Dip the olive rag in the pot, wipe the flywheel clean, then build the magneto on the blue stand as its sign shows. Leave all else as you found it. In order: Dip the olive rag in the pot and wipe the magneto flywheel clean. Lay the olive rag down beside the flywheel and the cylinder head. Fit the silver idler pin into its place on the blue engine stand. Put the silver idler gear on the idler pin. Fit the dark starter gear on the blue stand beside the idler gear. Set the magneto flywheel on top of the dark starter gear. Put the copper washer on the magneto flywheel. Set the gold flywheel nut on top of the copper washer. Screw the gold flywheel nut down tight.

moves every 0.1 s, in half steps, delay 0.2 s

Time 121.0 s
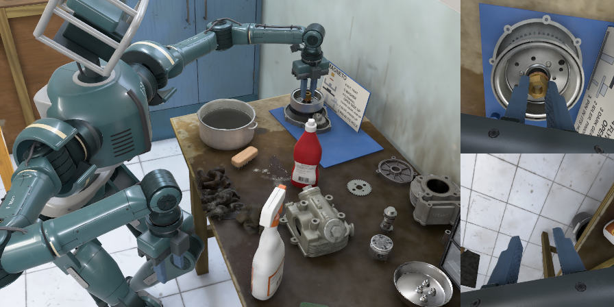C538 R470708421500600500561500579040e400669397 L566728622500600501598500522021e493681640

L500500504498610499500
L500500504498610499500
Re499500502 L500500504498610499500e499494502
L501500505498612499500
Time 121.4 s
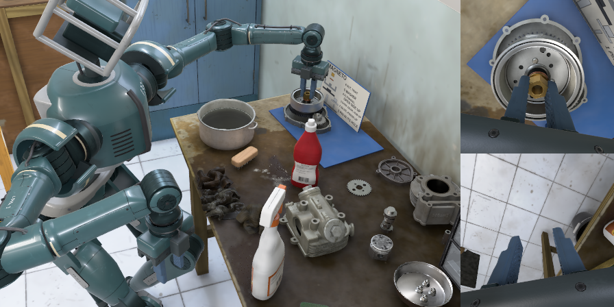C538 R470708421500600500561500579040e400669397 L566728622500600501582500443021e493681641

L502500504498604499510
L502500504498566499500
hold
hold
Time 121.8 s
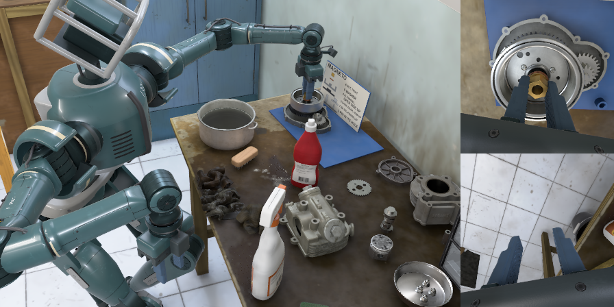C538 R470708421500600500561500579040e400669397 L566728623501600501515501401022e493681641

hold
hold
L498500499500456500500
L498500499499414502500
L500500500499396502500
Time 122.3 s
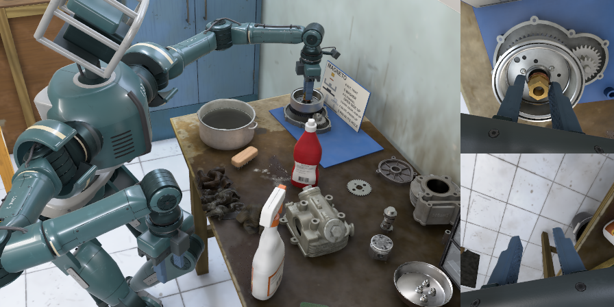C538 R470708421500600500561500579040e400669397 L566728623501600500505500400031e492681641

L500502500500394500500
L500500500502394501500
L500500500499394502500e503496499
L500500500499394502500
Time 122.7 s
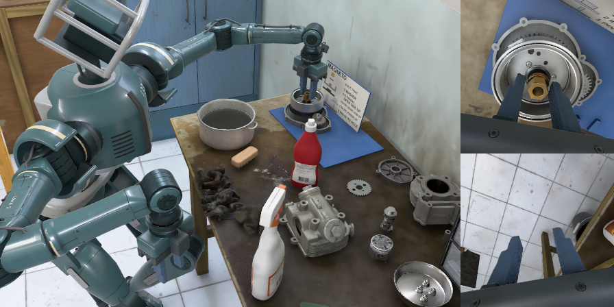C538 R470708421500600500561500579040e400669397 L566729623501600500568499427031e492681641

L500500500500394500500
L500500500500394500500
L500500500500396500500
L500500500499394502500
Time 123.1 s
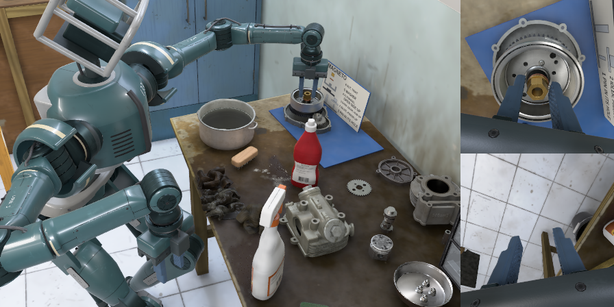C538 R470708421500600500561500579040e400668397 L566729623501600500600499497031e492681641

L500500500499394502500
Re502500501 L500500500499394502500e500494500
L500500500500396500500
L500498500500396500500
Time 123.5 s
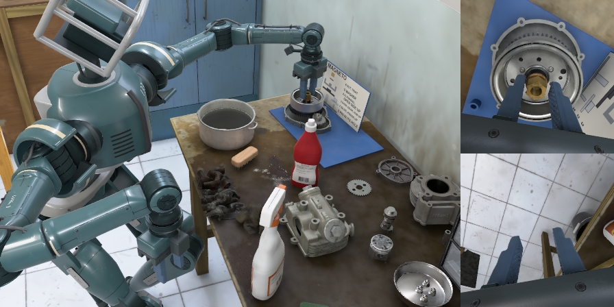C538 R470708421500600500561500579040e400668397 L566729623501600500573500568031e493682641

L500500500499394502500
L500502500499394502500
L500500500500394500500
L500500500500394500500
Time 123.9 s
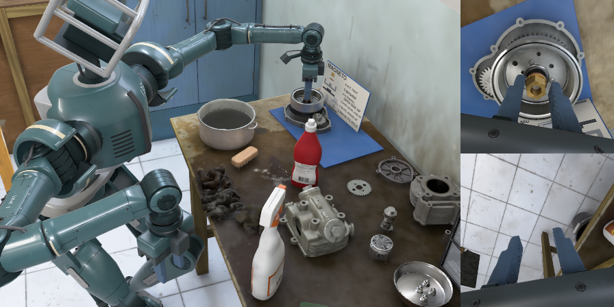C538 R470708421500600500561500579040e400668397 L566728623500600500504500600031e493681641

L500500500500394500500
L500500500499394502500
L500500500499402502500e502494501
Re503506499 L500500500500438500500
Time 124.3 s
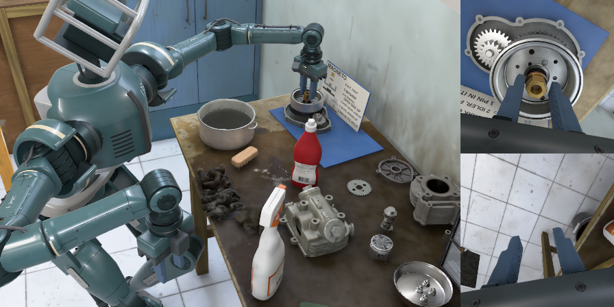C538 R470708421500600500561500579040e400668397 L566729623501600500432500574031e492682641

hold
hold
L500500500500500500469
L500500500
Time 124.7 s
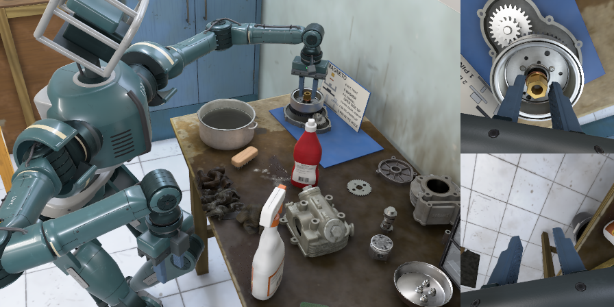C538 R470709421500600500561500579040e401669397 L566729623501600500406500535031e492681641

hold
hold
L500500500500508500500
L500500500500546500500
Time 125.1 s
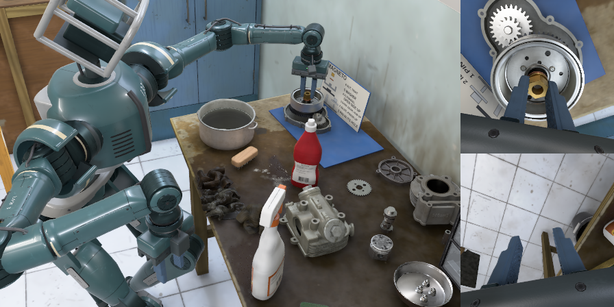C538 R470708421500600500561500579040e401669397 L566729623501600500406501534021e493681641

L500500500500588500500
L497500501500608500500
L497500501500612500500
L497500501500612500500
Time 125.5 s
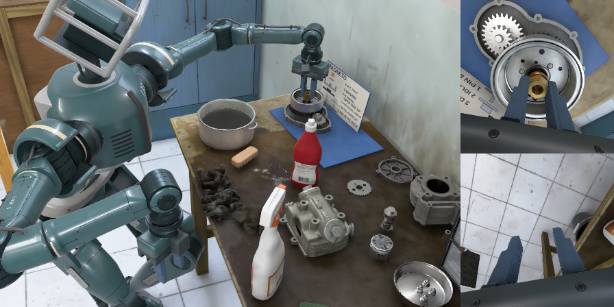C538 R470708421500600500561500579040e401669397 L566729623501600500423500563021e493681641

L497500501500612500500e498494503
L497500501501610498500
L496500502501612498500
L498500503501612498500
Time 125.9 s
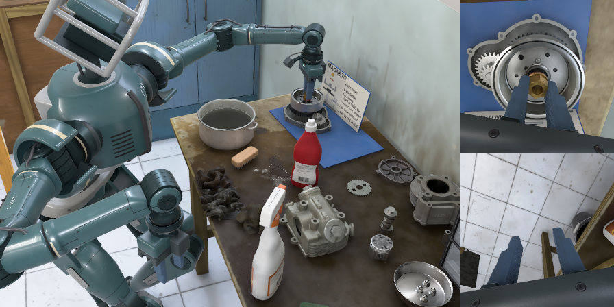C538 R470708421500600500561500579040e401669397 L566729623500600500495500600021e493681640

L498500503501612498500
L498500503499612497500
L498500503499612497500
L499500506499612497500
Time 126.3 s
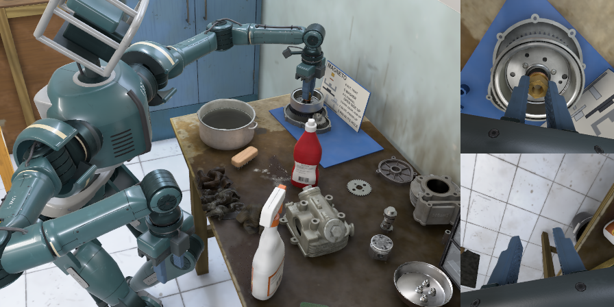C538 R470709421500600500561500579040e400669397 L566729622500600500570500571021e493681640

L499500506499606497500
L500500504498580499500e497494505
L500500504498554499500
L500500504498540499500
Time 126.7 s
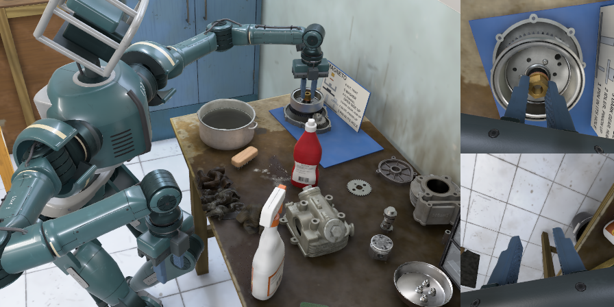C538 R470709421500600500561500579040e400669397 L566729622500600500600500507021e493682640

L501500505498538499500
L501500505498538499500
L501500505498536499500
L501500505498538499500
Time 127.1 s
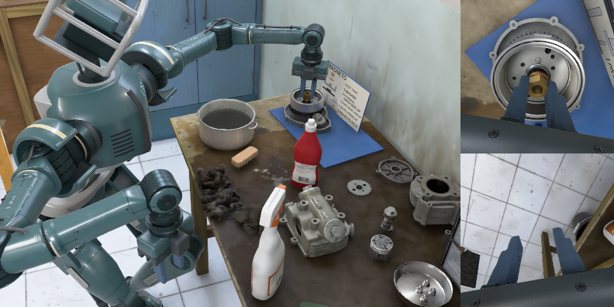C538 R470708421500600500561500579040e400669397 L566729622500600500594500467021e493681640

L500500504501542498500
L501500503501532498500
hold
L499500502
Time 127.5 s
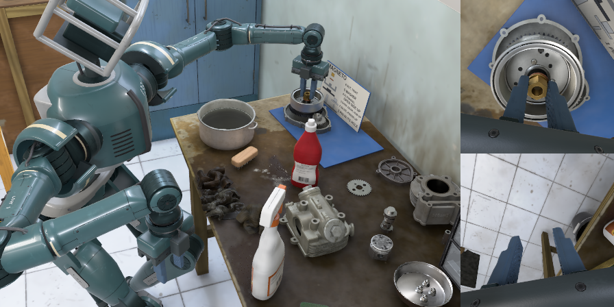C538 R470708421500600500561500579040e400669397 L566729623500600500582500443022e493681641

hold
L499500502500508500517
hold
hold
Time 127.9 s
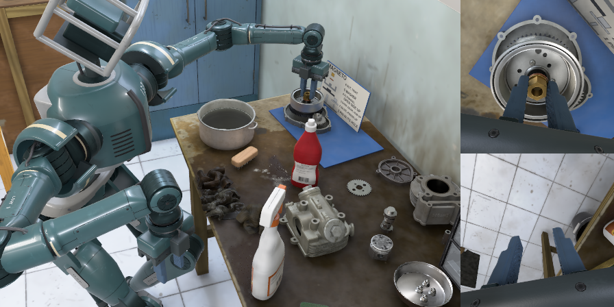C538 R470708421500600500561500579040e400669397 L566729623500600500580500440023e493681641

hold
hold
hold
L500494500
